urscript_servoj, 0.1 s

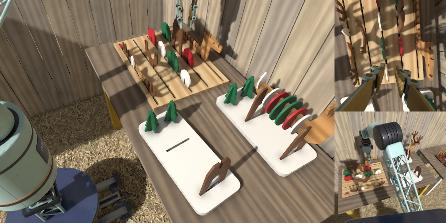R joints -11 40 82 -1 58 -63, 887 165 308, -1 -1 -100, 96 -27 0, 31. Torso joints 128. Base. Camera 336 -698 875, 31 57 -76, 89 -46 1
servoj([-0.1956, 0.7055, 1.4340, -0.0151, 1.0119, -1.0936])
rq_move(211)
set_torso([0.128])
set_base([0.000, 0.000, 0.0000])

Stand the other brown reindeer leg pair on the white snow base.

servoj([-0.2437, 0.7473, 1.3493, 0.0004, 1.0439, -1.1496])
